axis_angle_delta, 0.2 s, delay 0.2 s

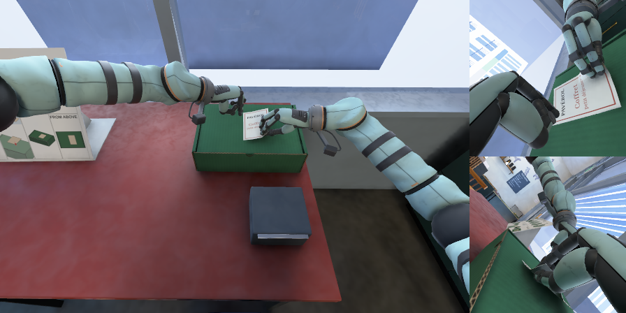R 586 -79 907, 15 66 -74, 8 74 67, 0, tips 13 33 103, 17 40 104, 4 42 104. L 645 -13 922, 17 -33 -93, -45 81 -37, 0, tips 18 -37 68, 15 -40 105, 5 -37 62. Base. Head 0 39. Camera 184 -1 1295, 63 0 -78, 0 -100 0

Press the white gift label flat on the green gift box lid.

right position: 0.0 0.0 0.0; thumb: 0.2 1.4 -0.6; index: 0.0 -1.1 -0.5; middle: 0.0 -0.4 -0.2
left position: 0.4 -2.0 -1.2; rotation: -0.35 -0.85 0.40 0.1; thumb: 0.1 -0.1 0.0; index: 0.0 0.0 0.0; middle: 0.0 0.1 0.0
base: 0.0 0.0 0.0
head: 0.0 -0.1
